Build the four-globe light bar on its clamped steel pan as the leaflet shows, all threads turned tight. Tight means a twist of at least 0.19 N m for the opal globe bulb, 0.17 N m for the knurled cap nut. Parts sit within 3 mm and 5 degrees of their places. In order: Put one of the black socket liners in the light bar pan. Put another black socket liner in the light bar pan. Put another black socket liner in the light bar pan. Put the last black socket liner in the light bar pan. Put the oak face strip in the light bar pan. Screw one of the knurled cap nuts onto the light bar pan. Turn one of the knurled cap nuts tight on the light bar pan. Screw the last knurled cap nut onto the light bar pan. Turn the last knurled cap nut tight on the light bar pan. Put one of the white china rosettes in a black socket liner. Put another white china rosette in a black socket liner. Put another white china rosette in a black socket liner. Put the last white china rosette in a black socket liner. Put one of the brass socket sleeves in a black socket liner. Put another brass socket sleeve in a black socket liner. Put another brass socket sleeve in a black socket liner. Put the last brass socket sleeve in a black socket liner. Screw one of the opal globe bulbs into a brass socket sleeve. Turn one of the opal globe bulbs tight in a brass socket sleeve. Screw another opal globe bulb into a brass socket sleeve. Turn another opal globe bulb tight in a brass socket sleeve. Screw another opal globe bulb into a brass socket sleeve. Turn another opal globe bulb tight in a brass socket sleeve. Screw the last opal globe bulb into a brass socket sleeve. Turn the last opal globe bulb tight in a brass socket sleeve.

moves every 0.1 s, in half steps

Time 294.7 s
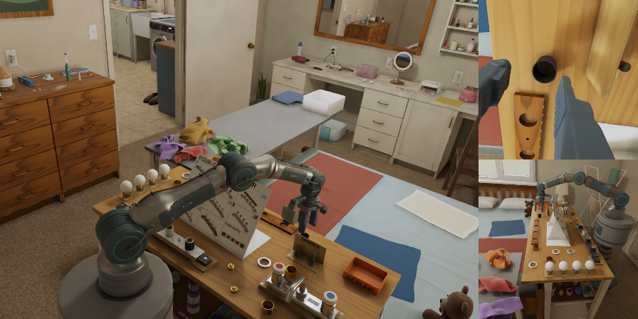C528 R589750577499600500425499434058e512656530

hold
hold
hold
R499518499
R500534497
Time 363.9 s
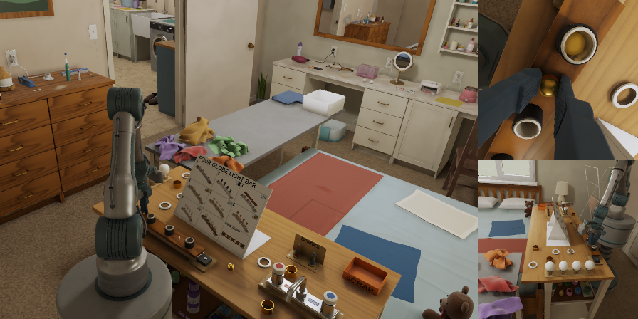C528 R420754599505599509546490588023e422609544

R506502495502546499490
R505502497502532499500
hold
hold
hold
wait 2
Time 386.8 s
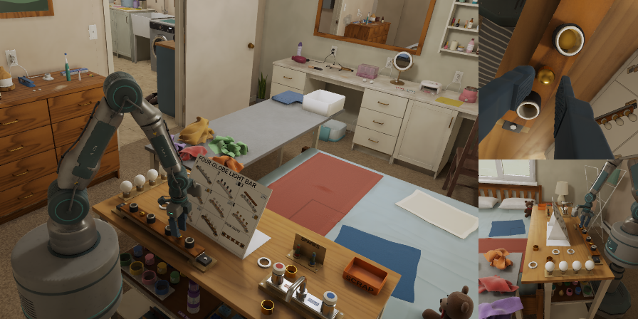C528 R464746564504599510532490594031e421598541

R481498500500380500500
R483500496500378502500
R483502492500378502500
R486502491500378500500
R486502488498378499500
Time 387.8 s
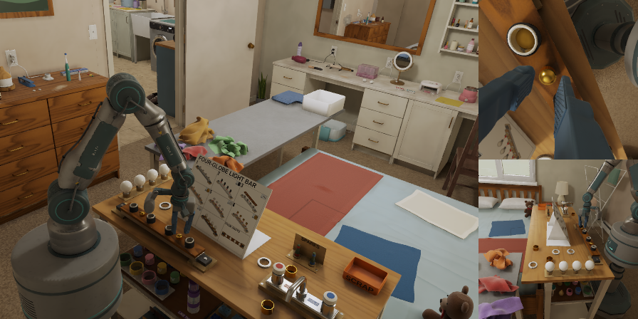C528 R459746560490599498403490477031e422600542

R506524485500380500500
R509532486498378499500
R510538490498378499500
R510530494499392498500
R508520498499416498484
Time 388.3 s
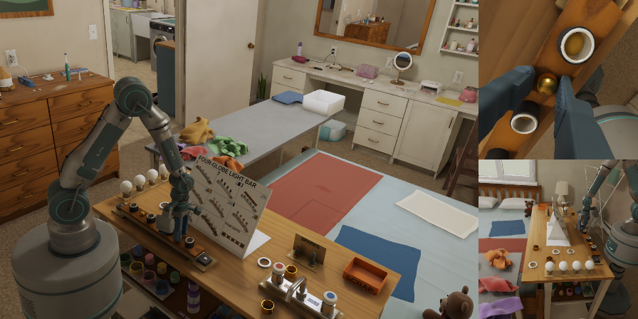C528 R461753557496599490471489405031e427603546

R504508501499446498500
hold
R500500500
hold
hold
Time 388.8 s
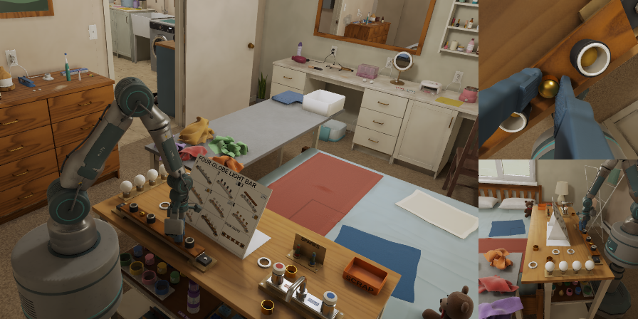C528 R462754557500599489494489401023e427604547

hold
R498500498500516500490
R494500500500540500500
R492500503502572500500
R489500504502600500500
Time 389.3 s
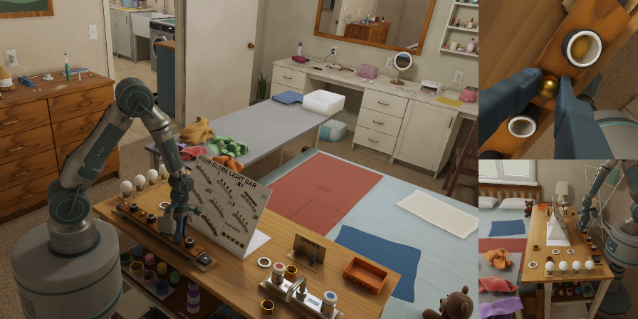C528 R461754558496599491460490409022e428604547

R489500506500616500500
R489500509500622500500
R491500511500622500500
R493500512502622501500
R496500514502620501500
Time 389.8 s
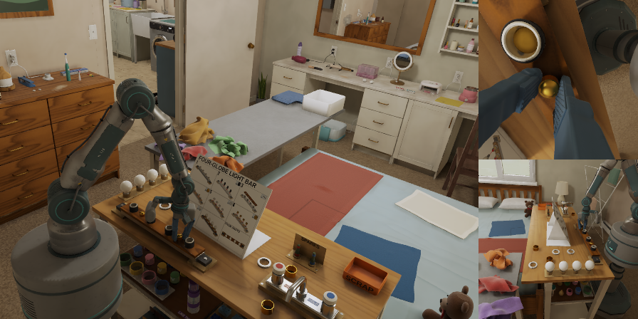C528 R459754560490599498403490480022e429604545

R499500512502620500500
R502500512502622500500
R504500511502622500500
R507500510503622501500
R509500508501620502500
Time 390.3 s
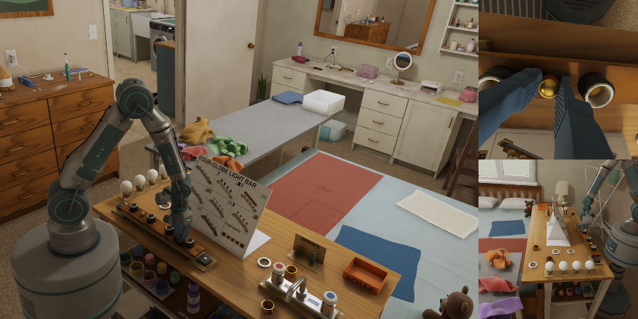C528 R460754563494600508444490582022e429604544

R510500506502620501500
R511500504503620499500
R512500502502618499500
R512500499502616500500
R512500497502608500500
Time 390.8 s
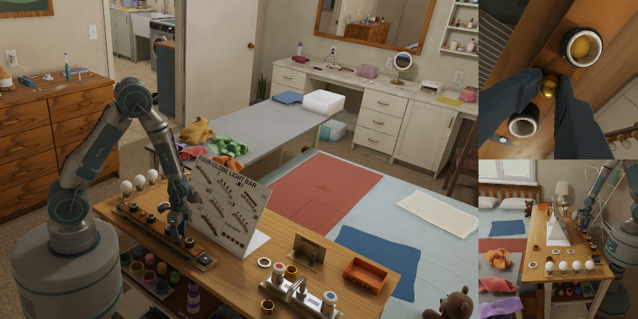C528 R463754563504600509541490591022e428603544

R509500495502600499500
R508500493501592497500
R505500493502590499500
R504500493501588499500
R503500492501586498500
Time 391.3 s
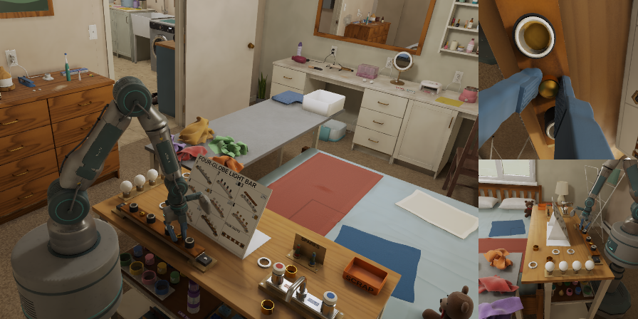C528 R465754562509600504591490540022e427603545

R501500492501578498500
R502500494501568498500
R501500496500544498500
hold
hold
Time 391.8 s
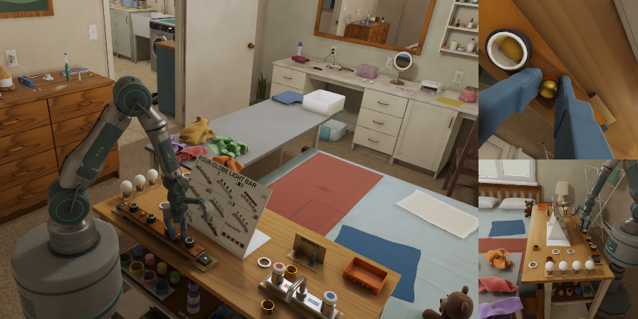C528 R465754560510600499599490494022e426603546

hold
R500498500500500498510
R500498500500500498508
hold
hold
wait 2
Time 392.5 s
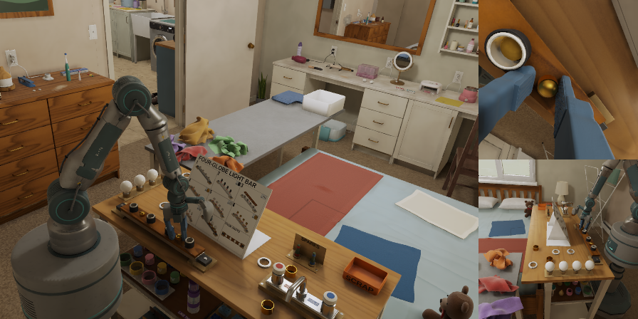C528 R466754560510599499599490494031e426602546

R500502500500488500500
R502502504500464500500
R502496508500440500500
R498486510500422500500
R494478509500414500500
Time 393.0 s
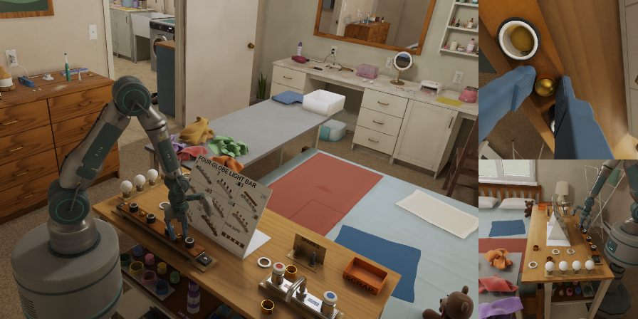C528 R466753562510599503595490530031e425602544

R491474508500408500500
R489472508500402500500
R487474508500396500500
R486482508500390500500
R485492506500386500500
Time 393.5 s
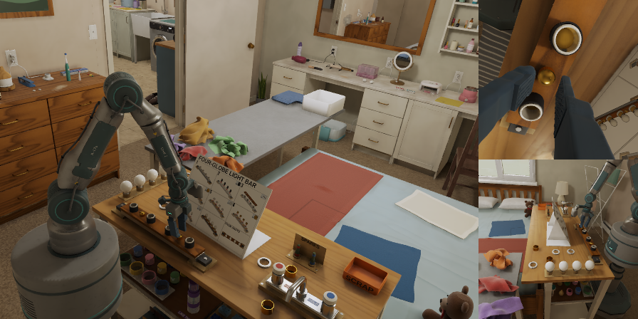C528 R464746564504600509539490592031e421598541

R483498501500382500500
R483500497500378500500
R482502494500378502500
R485502493500378502500
R485502489500378500500
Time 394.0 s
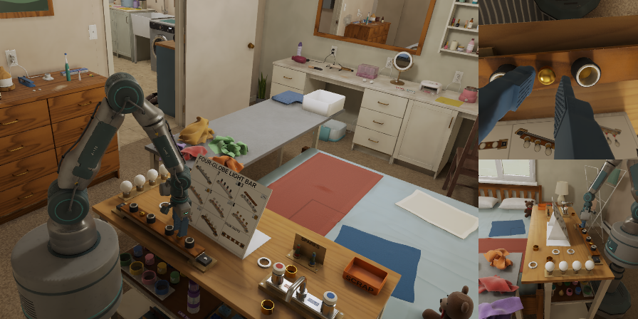C528 R460746564494599508440490579031e422599541

R488502486500378500500
R490502485500378500500
R496502484498378501500
R498502484498380499500
R501506484498380498500
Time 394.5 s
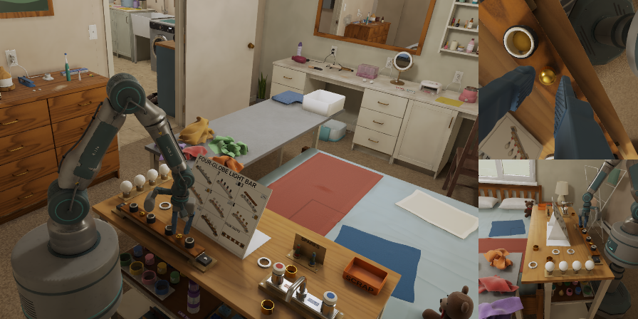C528 R459746560490599499402490486031e422600542

R502518484500380500500
R507530486500378500500
R512536489498378499500
R511534492499386499500
R510524496499406498500
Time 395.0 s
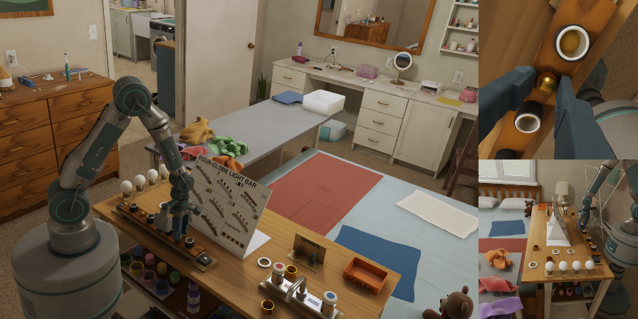C528 R461753557496599490464490407031e427603546

R506514500499432498485
R502504502500464498500
hold
hold
hold
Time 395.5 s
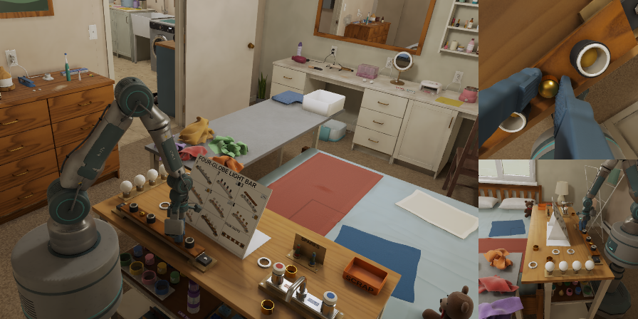C528 R462754557500599490495490401023e427604547

hold
R498500498500508500500
R494500500500532500490
R492500501500560500500
R488500504500590500500
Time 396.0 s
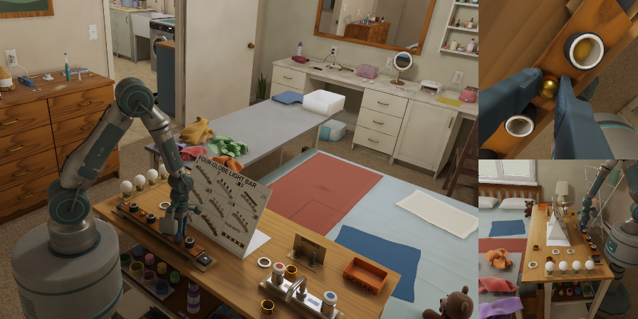C528 R462754557498599490474489404022e428604547

R487500506502610499500
R488500508503620501500
R490500510501622502500
R492500512502622501500
R495500513500622500500
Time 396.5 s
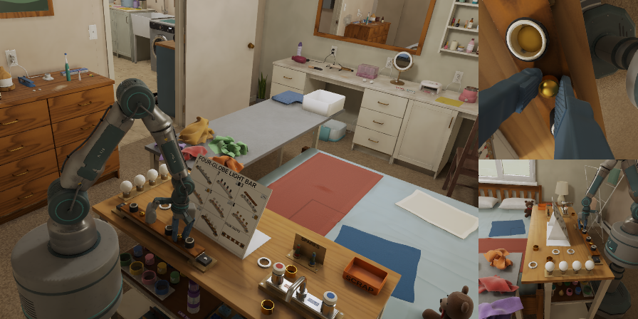C528 R459754560490599498402490482022e429604545

R498500514500620500500
R501500514502620500500
R504500514502620500500
R507500513502620499500
R509500511503620501500
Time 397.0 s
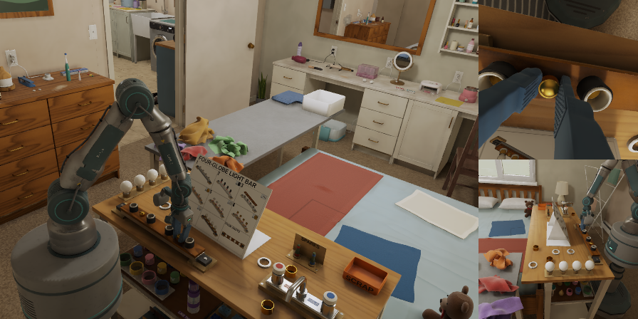C528 R460754563494600507436490577022e429604544

R511500509503622500500
R513500506503622499500
R512500503503620499500
R512500500502614500500
R512500497502610500500
